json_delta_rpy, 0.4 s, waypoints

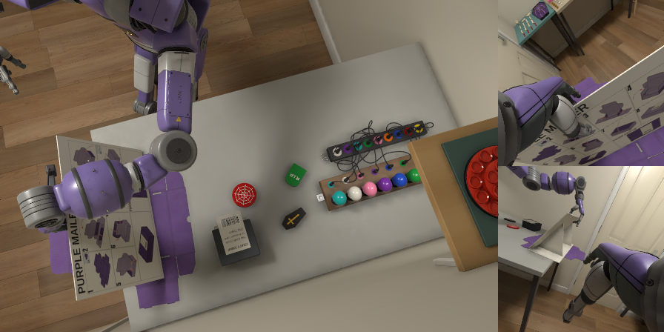R 278 -282 153, 15 42 -90, 76 53 38, 72, tips 15 -13 123, 15 106 123, 6 44 74, -10 40 66. L 557 130 239, -23 29 -93, -56 74 37, 50, tips 15 -20 124, 21 -103 125, 4 -66 126, -12 -66 122. Base. Camera 471 567 1181, -22 -9 -97, -41 91 1

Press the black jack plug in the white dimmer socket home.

{"right": {"thumb": {"thumb_x": 0.1, "thumb_y": 0.5, "thumb_z": 0.7}, "index": {"index_x": 0.1, "index_y": -0.2, "index_z": 0.7}, "middle": {"middle_x": 0.0, "middle_y": 0.0, "middle_z": 0.1}, "ring": {"ring_x": 0.0, "ring_y": 0.7, "ring_z": -0.6}}, "left": {"grip": 0.42, "thumb": {"thumb_x": 0.0, "thumb_y": -5.7, "thumb_z": 0.0}, "index": {"index_x": -0.1, "index_y": -0.1, "index_z": 0.1}, "middle": {"middle_x": 0.0, "middle_y": 8.6, "middle_z": 0.0}, "ring": {"ring_x": 0.0, "ring_y": 8.1, "ring_z": 0.0}}, "base": {"forward": -0.1, "left": 0.1, "turn_left": 0.0}}
